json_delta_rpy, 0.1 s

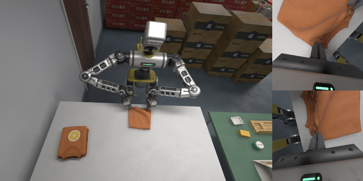R 300 -107 834, 22 41 -89, 97 0 24, 5. L 315 40 848, 25 -10 -96, -92 -33 -21, 3. Base. Camera 938 -182 1892, -62 9 -78, 2 99 10

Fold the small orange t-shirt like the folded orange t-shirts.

{"right": {"position": {"x": 0.8, "y": 0.7, "z": 7.1}, "rotation": {"roll": -0.7, "pitch": 0.1, "yaw": -0.5}, "grip": 0.02}, "left": {"position": {"x": 0.9, "y": 0.7, "z": 4.0}, "rotation": {"roll": 0.0, "pitch": 0.0, "yaw": -2.0}, "grip": 0.00}}
